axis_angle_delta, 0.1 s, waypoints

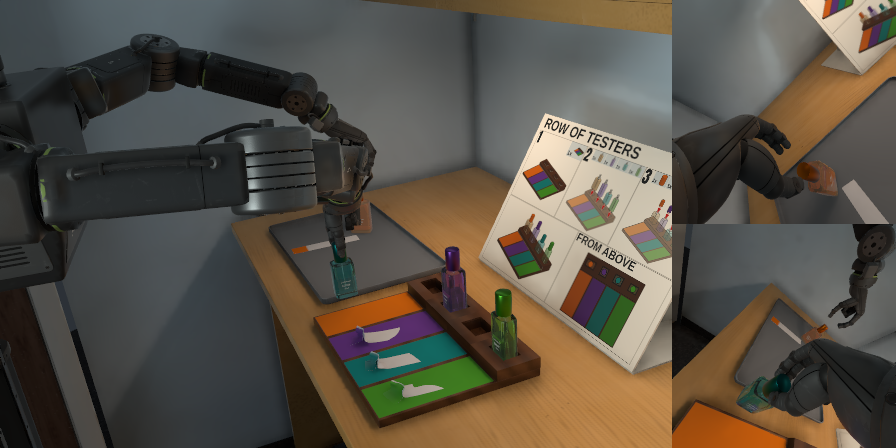R 496 135 119, 2 -1 -100, 5 100 0, 16, tips 13 25 104, 20 55 105, 5 53 105, -8 34 49, -18 34 44. L 596 441 151, 0 0 -100, -100 -10 0, 39, tips 13 -14 104, 20 -65 105, 5 -66 106, -8 -33 56, -18 -33 50. Base. Camera 344 -901 604, 13 91 -39, 97 -19 -12

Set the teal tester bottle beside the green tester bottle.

right position: 0.0 0.0 0.0; gripper: 0.2; thumb: 0.0 1.3 -0.4; index: -0.1 -0.6 -0.2; middle: -0.1 -0.7 -0.3; ring: 0.0 0.0 0.0; little: 0.0 0.0 0.0
left position: 0.0 0.0 0.0; thumb: 0.0 0.0 0.0; index: 0.0 0.0 0.0; middle: 0.0 0.0 0.0; ring: 0.0 0.0 0.0; little: 0.0 0.0 0.0
base: 0.0 0.0 0.0
